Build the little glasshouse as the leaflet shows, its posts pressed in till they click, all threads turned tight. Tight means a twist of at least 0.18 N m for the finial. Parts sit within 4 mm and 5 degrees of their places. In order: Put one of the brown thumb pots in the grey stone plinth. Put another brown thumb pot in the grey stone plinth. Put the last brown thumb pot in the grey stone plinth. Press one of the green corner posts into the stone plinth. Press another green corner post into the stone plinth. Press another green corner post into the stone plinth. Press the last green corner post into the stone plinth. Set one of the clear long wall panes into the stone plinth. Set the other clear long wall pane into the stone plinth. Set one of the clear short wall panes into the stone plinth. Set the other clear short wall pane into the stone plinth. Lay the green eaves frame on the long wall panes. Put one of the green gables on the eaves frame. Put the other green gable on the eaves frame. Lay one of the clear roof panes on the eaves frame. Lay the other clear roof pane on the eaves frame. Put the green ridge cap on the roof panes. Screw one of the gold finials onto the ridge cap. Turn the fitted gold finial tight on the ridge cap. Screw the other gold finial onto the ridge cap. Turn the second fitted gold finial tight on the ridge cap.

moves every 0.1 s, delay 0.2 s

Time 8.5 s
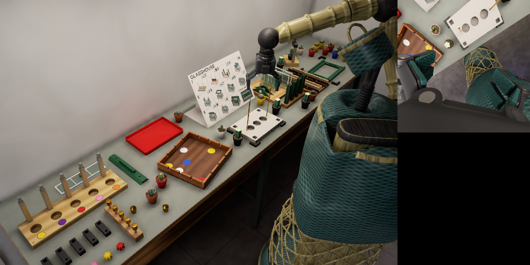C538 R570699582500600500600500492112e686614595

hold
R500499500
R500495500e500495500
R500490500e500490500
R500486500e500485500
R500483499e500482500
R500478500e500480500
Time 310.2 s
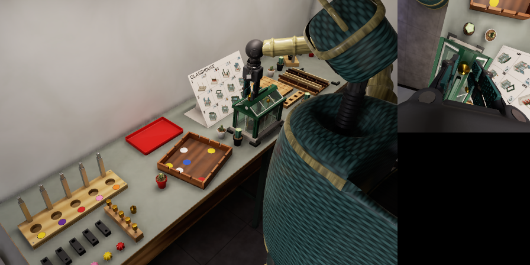C538 R561719602500600500411500545030e675640569

R499500499500449500500
R499499499500449500500e501502500
R500500499500448500500
R500500500500448500500e501503500
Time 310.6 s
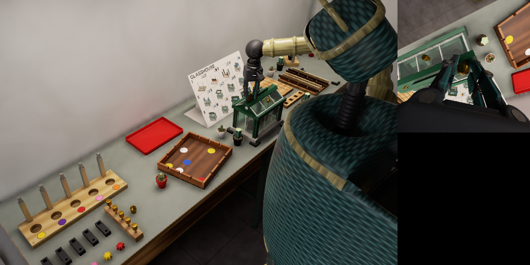C538 R561719602500600500405500469030e675641569

R499499500500449500500
R500499499500456500470
R500499499500492500500e500501500
R499499499500531500500
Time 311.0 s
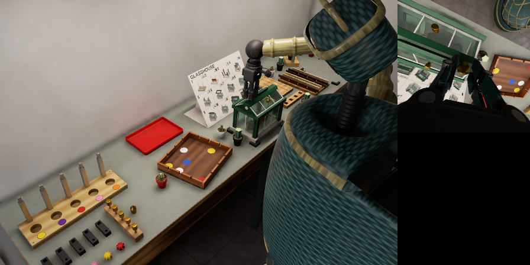C538 R561720602500600500445500417029e675642569

R499499499500549500500e500499500
R499499499500552500500
R499499499500551500500e500500500
R499499499500551500500
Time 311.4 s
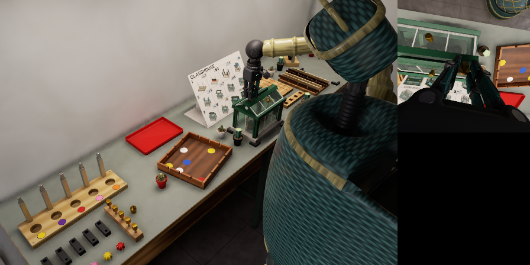C538 R561720602500600500410500456023e675641569

R499499499500552500500e500499500
R499499499500552500500
R500499499500552500500e499498500
R500499499500552500500
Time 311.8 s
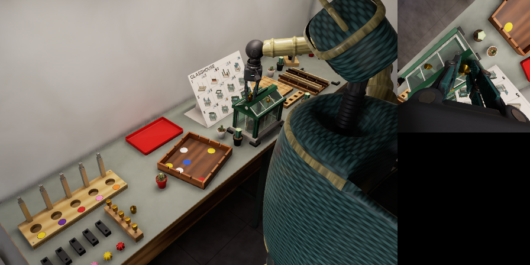C538 R561720602500600500405500532023e675640569

R500499499500552500500e500500500
R499499499500552500500
R499499499500551500500e500500500
R499499499500551500500
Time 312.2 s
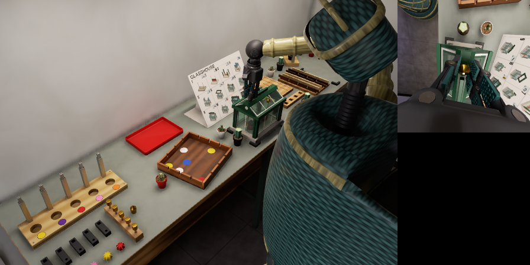C538 R561720602500600500457500590023e675640569

R500499499500552500500e499499500
R500499499500552500500
R500499499500552500500e499499500
R500499498500552500500
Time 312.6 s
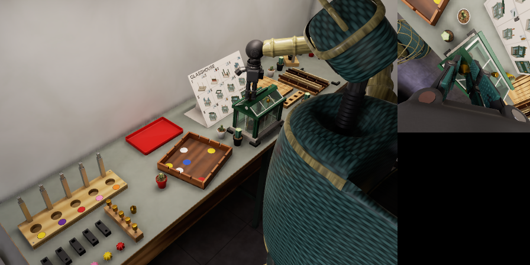C538 R561720602500600500523500597023e675639569

R500499498500552500500e499498500
R499499498500551500500e500499500
R499499498500551500500
R499499498500552500500e500499500
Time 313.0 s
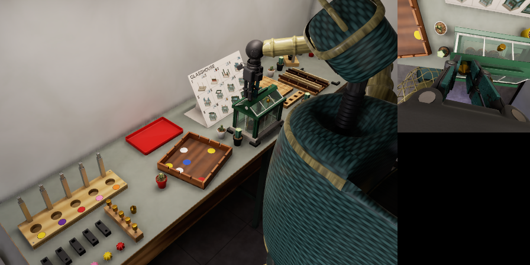C538 R561720602500600501590500543023e675638569

R499498498500552500500
R499498498500551500500e500499500
R499498498500551500500
R499498498500552500500e499499500
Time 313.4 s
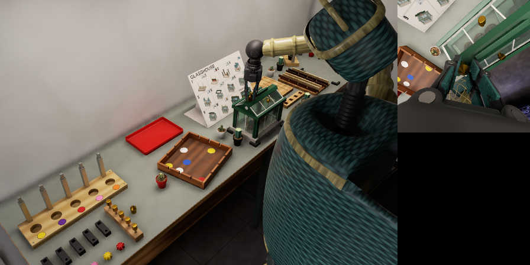C538 R561720602500600501595500467023e674638569

R499498498500552500500
R499498498500552500500
R499498498500551500500e500498500
R499498498500548500500
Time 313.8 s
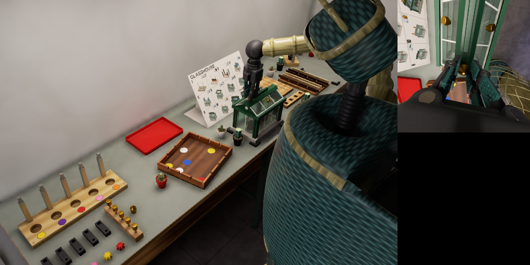C538 R561720602500600500543500410023e674636569

R499498498500530500500
hold
R499498499500502500500
R499498499500500500500
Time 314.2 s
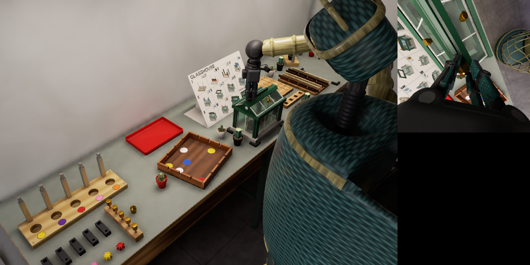C538 R561720602501600500499500400023e674636569

R499498499500496500510
R499498499500478500507e501503500
R499499499500458500500
R500500499500450500500e501503500
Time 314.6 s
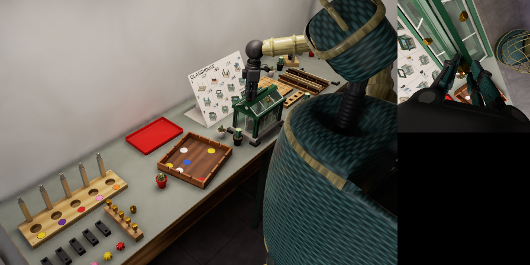C538 R561719602500600500512500401030e674636569

R500500499500449500500
R500500499500448500500e501503500
R499499499500448500500
R500500499500449500500e501503500
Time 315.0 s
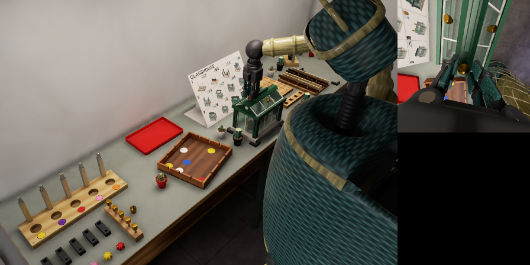C538 R561719602500600501578500438030e674637569

R500500500500449500500
R500500500500448500500e501502500
R499499499500448500500
R499499499500449499500e499503501
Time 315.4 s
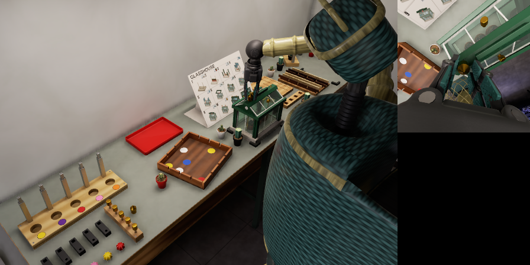C538 R561720602500600500600500501030e674638569

R499499499500449500500
R500500499500448500500e501503500
R501500499500448500500
R500500500500449500500e501503500
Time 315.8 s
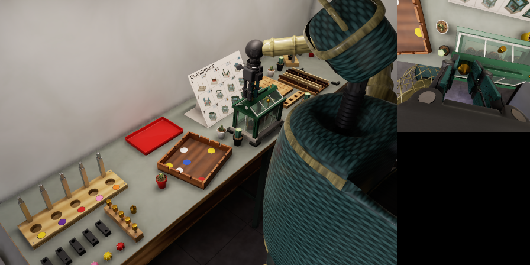C538 R561720602500600500563500578030e675639569

R499499500500449500500
R499499499500449500500
R499499499500448500500e501502500
R500500499500448500500
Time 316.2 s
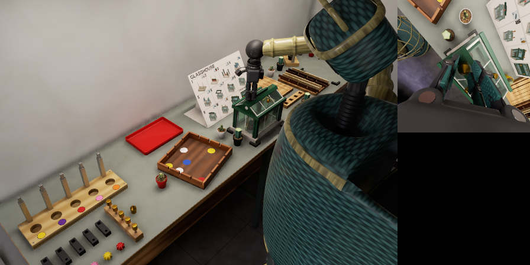C538 R561719602500600500490500599030e675639569

R500500500500448500500e501503500
R499499500500449500500
R499499499500449500500
R499499499500448500500e501502500
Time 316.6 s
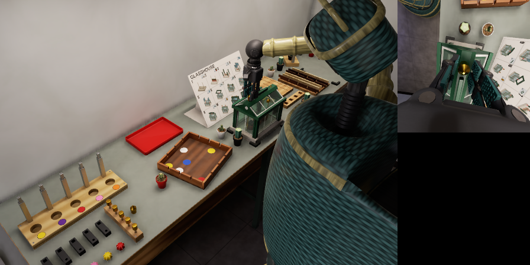C538 R561720602500600500422500563030e675640569

R500499499500448500500
R500500499500449500500e501503500
R500500499500449500500
R500500499500449500500
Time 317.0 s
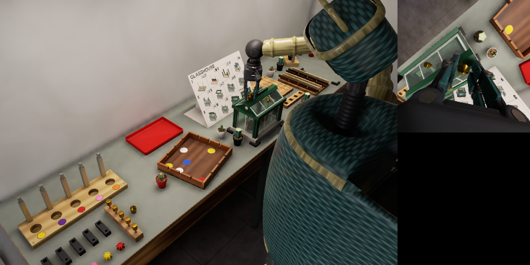C538 R561719602501600500401500489030e675641569

R499499499500449500500e501502500
R499499499500448500500
R500500500500455500470
R500499500500492500500e501502500
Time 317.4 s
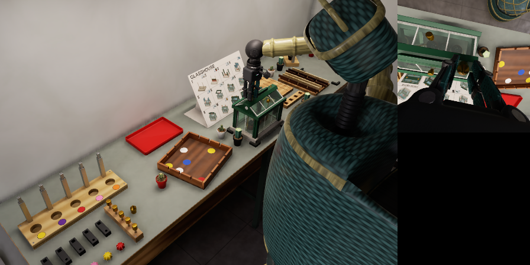C538 R561720602501600500437501422030e675641569

R499499499500530500500
R499499499500547500500
R499499499500551500500e500500500
R499499499500551500500
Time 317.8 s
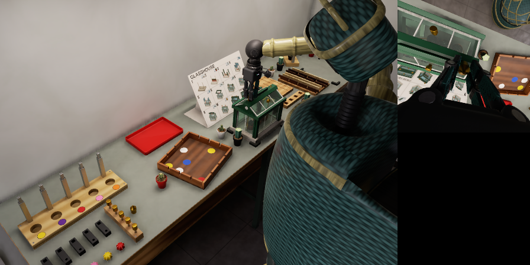C538 R561720602501600500421500439023e675641569

R500499499500550500500
R500499499500550500500e499499500
R499499499500551500500
R499499499501551500500e500500500
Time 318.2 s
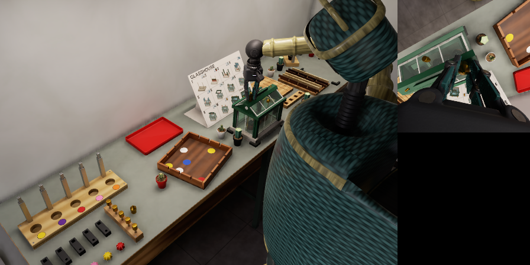C538 R561720602500600500401500511023e675641569

R499499499501550500500
R499499499500550500500
R500499499500550500500e500500500
R500499499500550500500
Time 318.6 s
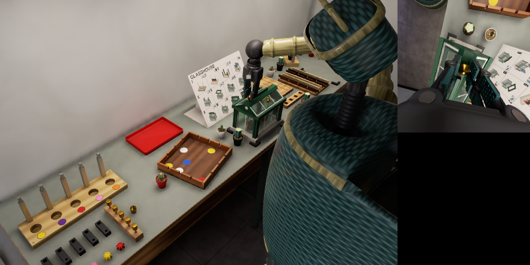C538 R561720602500600500437500577023e675640569

R500499499500551500500e500500500
R499499499500551500500
R499499499500551500500
R499499499500552500500e500499500
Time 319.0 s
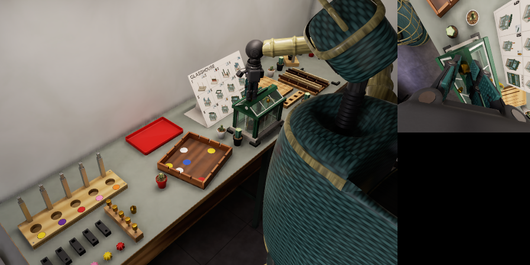C538 R561720602500600500497500600023e675640569

R499499499500551500500
R500499499500552500500e500500500
R499499499500552500500
R499499499500552500500e499499500
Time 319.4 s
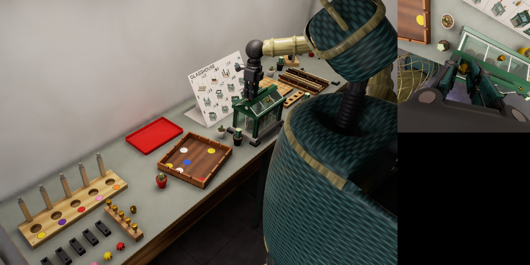C538 R561720602500600500574500567024e674639569

R499499499500551500500
R499499499500551500500e500500500
R499499499500552500500
R499499499500552500500
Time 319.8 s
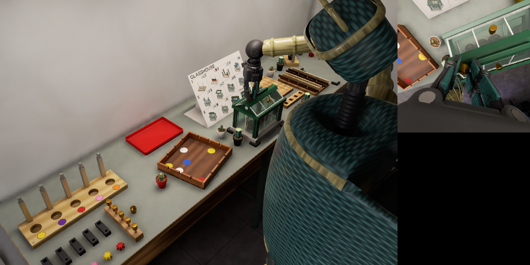C538 R561720602500600500600500497024e674638569

R499499499501551500500e500499500
R499499499501551500500
R499500499500551500500
R499500499500552501500e499499500
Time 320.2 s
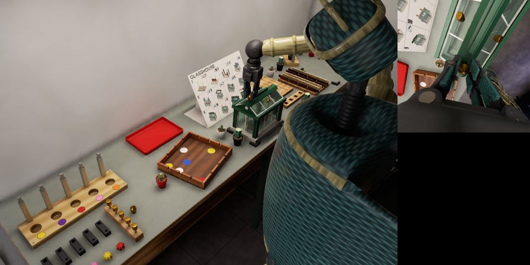C538 R561719602501600501570500429024e674637569

R499500499500538500500
R500499499500518500500
hold
hold
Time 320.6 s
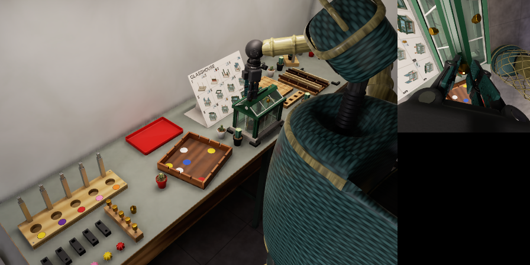C538 R561720602501600500524500403023e674636569

hold
R499499499500497500510
R499499499500479500507
R500500499500460500500e502504500
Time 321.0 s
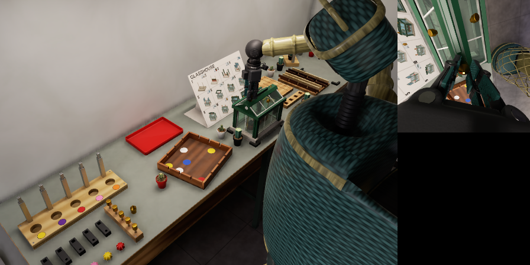C538 R561719602501600500525500403028e674636569

R500500499500452500500
R500500499500450500500e501503500
R499499499500450500500
R499499499500450500500e501503500
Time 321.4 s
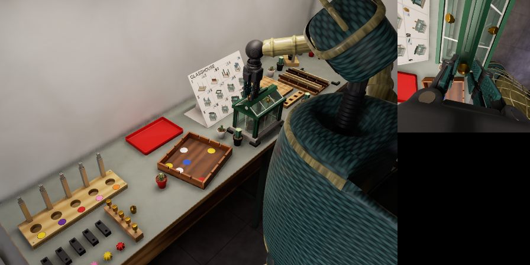C538 R561720602500600500580500440030e674637569

R499499499500450500500
R500500500500450500500
R500499500500450500500e501503500
R500500499500450500500
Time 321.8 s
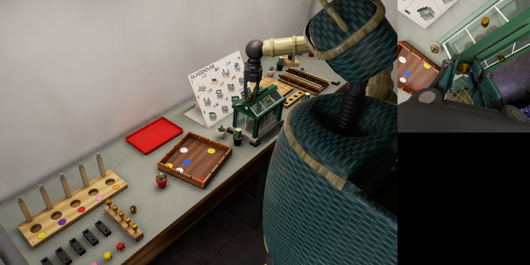C538 R561720602500600500600500503030e674638569

R500500499500450500500
R499499499500450500500e501502500
R499499499500469500470
R500500500500508499500
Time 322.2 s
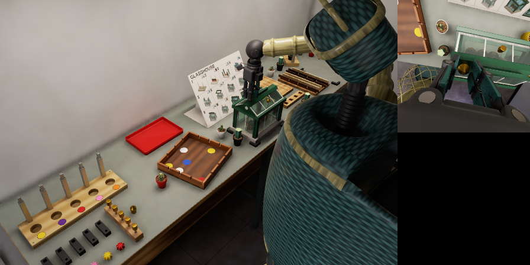C538 R561719602500600500563500577030e675639569

R500500500500536499500e500498500
R499500499500546500500
R499500499500548500500e500500500
R499499499500549500500
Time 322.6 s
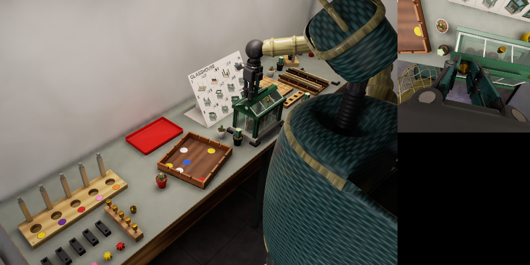C538 R561720602500600500581500558024e674639569

R499499499500549500500e500499500
R499499499500548500500
R499499499501548500500e500499500
R499499499501548500500
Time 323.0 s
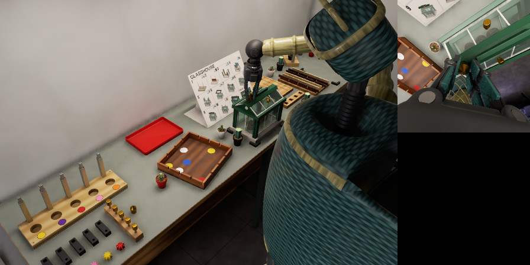C538 R561720602500600500598500481024e674638569

R499499499500548500500
R499499499500548500500e500500500
R499499499500539500500
R500500499500521501500
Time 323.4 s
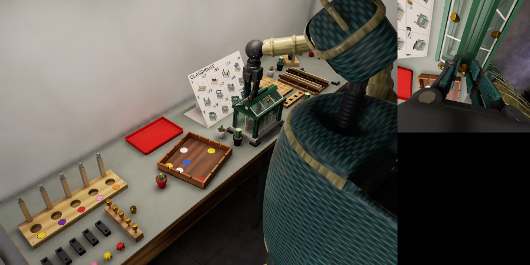C538 R561720602501600501562500422024e674637569

hold
hold
R499500499500501500513
hold
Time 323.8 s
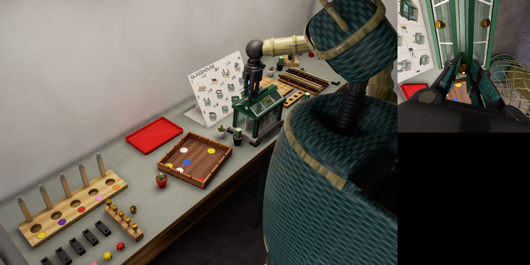C538 R561720602500600500547500412023e674637569

hold
hold
R500499499
hold
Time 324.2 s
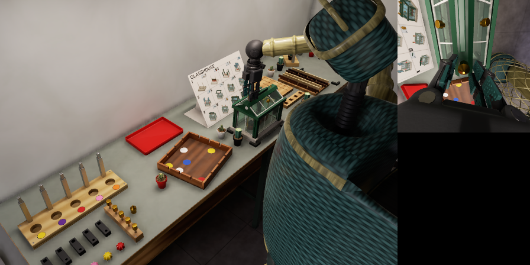C538 R561720602500600500546500411036e674637569

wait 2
R499489499
R497479497500499500524
R486478486500494500500
R474483474500489499500e483490505
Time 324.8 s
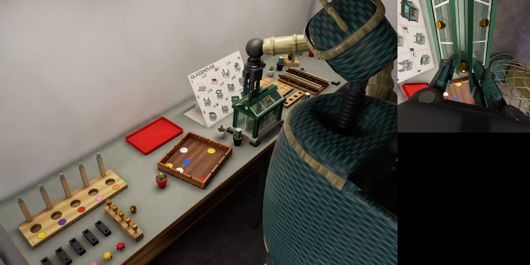C538 R561715602500600500547500412037e674636568

R466491467500485499500e474492508
R463497465500482500500e473492508
R465499466500481500500e471493508
R468499468500481500500e472494507
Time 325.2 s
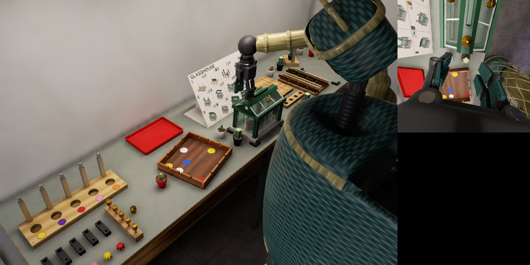C538 R547711589500600501565500424060e665632571

R470500470500481500500e474495506
R471500472499481500500e473497506
R473500473499481500500e474497505
R474500473500481501500e474497504
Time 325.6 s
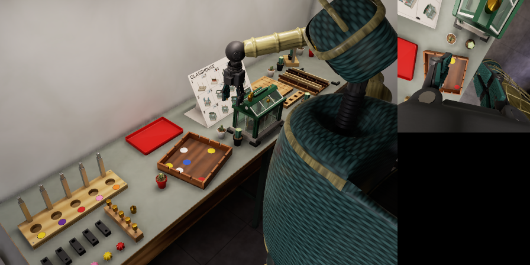C538 R534711576501600501584500446060e652629574

R475500474500481501500e474497503
R475500476500481500500e474497503
R476501477500481500500e475499503
R476501477499482500500e474498502
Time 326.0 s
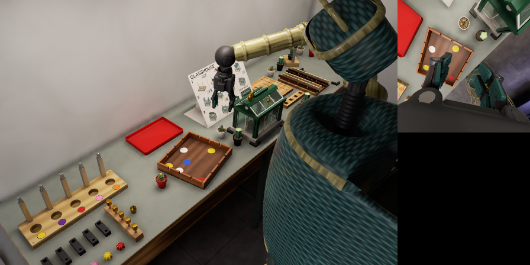C538 R523711565500600501596500472060e640628576

R477501477499482500500e474500502
R478501478500481501500
R478501478500481501500
R478502478500481500500
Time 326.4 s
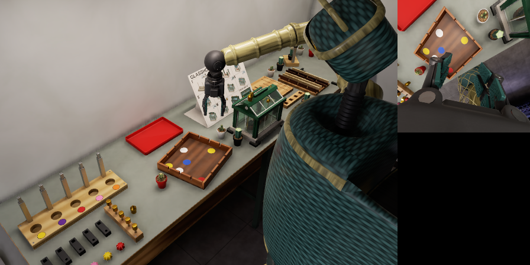C538 R514711556500600500600500497060e631627577

R478502479500481500500e474503500
R478502479500482500500e476504500
R479502479500482500500e473501498
R479501478500481500500e474501498
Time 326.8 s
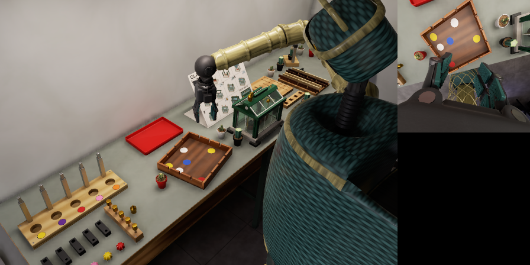C538 R503713546500600500596500529060e616628576

R479502478500481501500e476504498
R479503479500481501500
R479503480500481500500
R479503480500481500500e474504496
